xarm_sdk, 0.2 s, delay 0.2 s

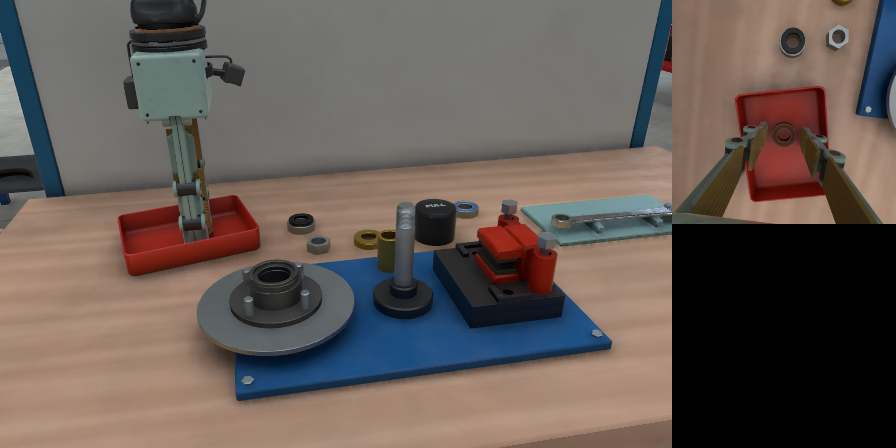R 878 -218 30, 0 0 -100, -100 0 0, 58. Camera 144 -305 372, 89 -14 -44, -16 -99 -3
arm.set_servo_cartesian([878.4, -218.1, 30.1, -180.0, -0.1, -90.1])
arm.set_gripper_position(280)

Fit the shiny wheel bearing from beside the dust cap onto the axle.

arm.set_servo_cartesian([878.3, -218.1, 67.9, -179.9, -0.1, -90.2])
